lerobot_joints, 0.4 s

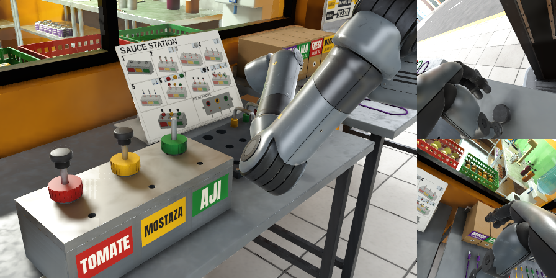R joints 12 79 31 132 74 -113 56, 432 -397 466, -1 0 -100, 90 -43 -1, 96, tips 17 -13 122, 29 106 123, 6 107 125, -18 107 121. L joints 21 28 -52 123 69 -93 -61, 298 -23 64, 0 1 -100, 73 69 1, 52, tips 17 -12 123, 27 -81 125, 6 -81 124, -13 -40 67. Torso joints 691. Base. Camera -67 908 543, 51 -74 -43, -82 -58 3
{"right_j1.pos": 12.1, "right_j2.pos": 78.8, "right_j3.pos": 30.7, "right_j4.pos": 132.1, "right_j5.pos": 73.8, "right_j6.pos": -112.9, "right_j7.pos": 56.5, "right_grip.pos": 100, "right_thumb_x.pos": 16.9, "right_thumb_y.pos": -12.7, "right_thumb_z.pos": 121.9, "right_index_x.pos": 29.1, "right_index_y.pos": 106.0, "right_index_z.pos": 123.5, "right_middle_x.pos": 5.6, "right_middle_y.pos": 107.0, "right_middle_z.pos": 124.6, "right_ring_x.pos": -18.0, "right_ring_y.pos": 106.8, "right_ring_z.pos": 121.1, "left_j1.pos": 21.4, "left_j2.pos": 28.0, "left_j3.pos": -51.9, "left_j4.pos": 122.7, "left_j5.pos": 69.4, "left_j6.pos": -92.7, "left_j7.pos": -60.6, "left_grip.pos": 54, "left_thumb_x.pos": 16.7, "left_thumb_y.pos": -12.3, "left_thumb_z.pos": 123.3, "left_index_x.pos": 26.7, "left_index_y.pos": -80.9, "left_index_z.pos": 124.7, "left_middle_x.pos": 5.6, "left_middle_y.pos": -81.0, "left_middle_z.pos": 124.5, "left_ring_x.pos": -13.1, "left_ring_y.pos": -40.0, "left_ring_z.pos": 66.5, "t1.pos": 690.5, "forward.pos": 0.0, "left.pos": 0.0, "turn_left.pos": 0.0}

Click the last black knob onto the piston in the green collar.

{"right_j1.pos": 12.1, "right_j2.pos": 78.7, "right_j3.pos": 30.7, "right_j4.pos": 132.1, "right_j5.pos": 73.8, "right_j6.pos": -112.9, "right_j7.pos": 56.5, "right_grip.pos": 100, "right_thumb_x.pos": 16.8, "right_thumb_y.pos": -12.7, "right_thumb_z.pos": 121.9, "right_index_x.pos": 29.1, "right_index_y.pos": 105.9, "right_index_z.pos": 123.5, "right_middle_x.pos": 5.6, "right_middle_y.pos": 107.0, "right_middle_z.pos": 124.6, "right_ring_x.pos": -18.0, "right_ring_y.pos": 106.8, "right_ring_z.pos": 121.1, "left_j1.pos": 21.5, "left_j2.pos": 27.5, "left_j3.pos": -52.9, "left_j4.pos": 122.3, "left_j5.pos": 68.7, "left_j6.pos": -92.2, "left_j7.pos": -61.3, "left_grip.pos": 55, "left_thumb_x.pos": 16.9, "left_thumb_y.pos": -11.5, "left_thumb_z.pos": 123.7, "left_index_x.pos": 26.7, "left_index_y.pos": -81.6, "left_index_z.pos": 124.6, "left_middle_x.pos": 5.6, "left_middle_y.pos": -80.9, "left_middle_z.pos": 124.5, "left_ring_x.pos": -13.2, "left_ring_y.pos": -40.0, "left_ring_z.pos": 66.3, "t1.pos": 690.5, "forward.pos": 0.0, "left.pos": 0.0, "turn_left.pos": 0.0}
